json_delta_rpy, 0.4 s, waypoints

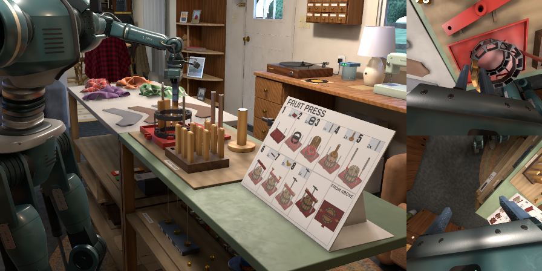R 382 -249 520, 0 0 -100, 0 100 0, 110. L 265 575 165, -1 -1 -100, 17 -99 0, 24. Base. Camera 797 -1127 519, -23 93 -28, 97 24 1

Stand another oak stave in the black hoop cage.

{"right": {"position": {"x": -0.4, "y": 0.2, "z": 0.1}}, "left": {"position": {"x": 8.7, "y": -51.1, "z": 38.7}, "rotation": {"roll": 0.0, "pitch": -0.1, "yaw": -12.0}, "grip": 0.27}}
